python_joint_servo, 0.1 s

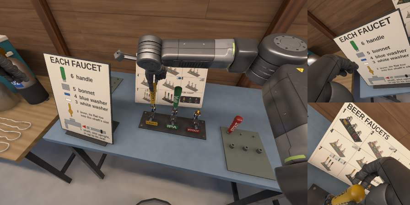R joints 101 25 -95 99 63 -91 95, 519 -81 260, 0 0 -100, 93 -36 0, 27, tips 15 26 124, 25 68 126, 6 68 125, -10 43 56, -22 42 51. L joints 88 61 -36 127 86 -115 57, 342 271 423, 0 0 -100, -100 0 0, 96, tips 15 12 123, 21 -106 124, 4 -106 125, -13 -107 122, -28 -104 102. Torso joints 384. Base. Head -9 45. Camera 72 -11 618, 69 -12 -71, -16 -99 0
right.servo_j([1.767, 0.437, -1.663, 1.730, 1.098, -1.588, 1.652])
right.gripper.move(0.027)
right.move_thumb(0.015, 0.026, 0.124)
right.move_index(0.025, 0.068, 0.126)
right.move_middle(0.006, 0.068, 0.125)
right.move_ring(-0.010, 0.043, 0.056)
right.move_little(-0.022, 0.042, 0.051)
left.servo_j([1.543, 1.066, -0.635, 2.221, 1.509, -2.007, 0.996])
left.gripper.move(0.096)
left.move_thumb(0.015, 0.012, 0.123)
left.move_index(0.021, -0.106, 0.124)
left.move_middle(0.004, -0.106, 0.125)
left.move_ring(-0.013, -0.107, 0.122)
left.move_little(-0.028, -0.104, 0.102)
torso.move(0.384)
base.move(0.000, 0.000, 0.000)
head.move(-0.163, 0.794)

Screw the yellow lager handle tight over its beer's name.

right.servo_j([1.747, 0.571, -1.643, 1.800, 1.113, -1.314, 1.233])
right.gripper.move(0.029)
right.move_thumb(0.014, 0.026, 0.124)
right.move_index(0.025, 0.070, 0.126)
right.move_middle(0.006, 0.069, 0.125)
right.move_ring(-0.010, 0.042, 0.056)
right.move_little(-0.022, 0.042, 0.052)
left.servo_j([1.543, 1.064, -0.636, 2.223, 1.509, -2.008, 0.999])
